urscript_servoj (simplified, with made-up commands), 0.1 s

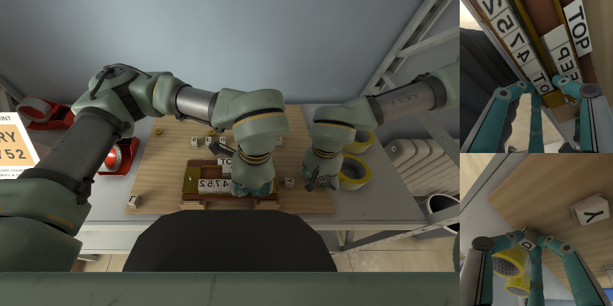R joints 111 41 -133 134 -127 86 -142, 368 -263 928, 5 -24 -97, 89 45 -7, 18, tips 0 -32 146, 7 5 147, -7 5 147. L joints 85 4 -83 124 -132 119 81, 297 -50 995, -1 -3 -100, 100 2 -1, 27, tips 0 39 148, 11 -5 147, -11 -7 147. Torso joints 399. Base. Head 0 54. Camera 99 -2 1424, 58 0 -81, 0 -100 0
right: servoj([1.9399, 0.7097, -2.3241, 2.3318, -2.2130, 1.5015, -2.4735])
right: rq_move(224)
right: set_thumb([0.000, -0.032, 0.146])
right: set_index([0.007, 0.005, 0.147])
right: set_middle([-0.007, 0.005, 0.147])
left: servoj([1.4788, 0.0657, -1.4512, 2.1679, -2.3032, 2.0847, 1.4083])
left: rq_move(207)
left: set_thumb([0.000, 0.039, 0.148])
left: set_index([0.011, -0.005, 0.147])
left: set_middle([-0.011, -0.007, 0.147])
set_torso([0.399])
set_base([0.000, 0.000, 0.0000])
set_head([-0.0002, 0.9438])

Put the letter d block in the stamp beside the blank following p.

right: rq_move(250)
right: set_thumb([0.000, -0.026, 0.144])
right: set_index([0.003, 0.000, 0.143])
right: set_middle([-0.003, 0.002, 0.144])
left: servoj([1.4858, 0.0653, -1.4422, 2.1659, -2.2934, 2.0893, 1.4047])
left: rq_move(206)
left: set_thumb([0.000, 0.041, 0.148])
left: set_index([0.010, -0.005, 0.147])
set_base([0.000, 0.000, 0.0003])
